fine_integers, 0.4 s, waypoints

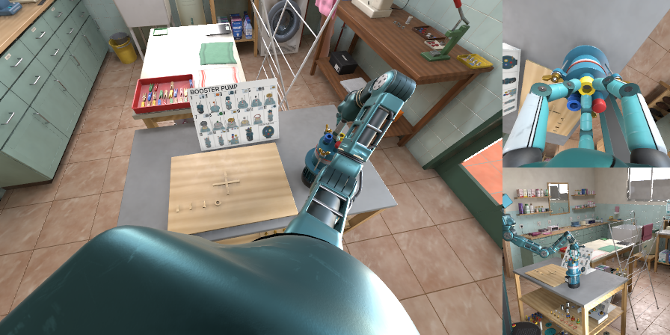R 646 38 291, 0 0 -100, -74 -67 0, 20, tips 0 -18 151, 17 10 151, -14 8 151. Base. Head 34 57. Camera 88 40 795, 45 31 -84, 56 -83 0
64603,3850,29077,28676,-12754,30,1972,0,-1831,15084,1728,998,15139,-1404,811,15141,0,0,0,5996,9989

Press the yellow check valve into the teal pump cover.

64682,3756,29320,28691,-12768,63,2519,0,-2129,15066,1866,1120,15175,-1691,918,15137,-5,0,1,5993,9989
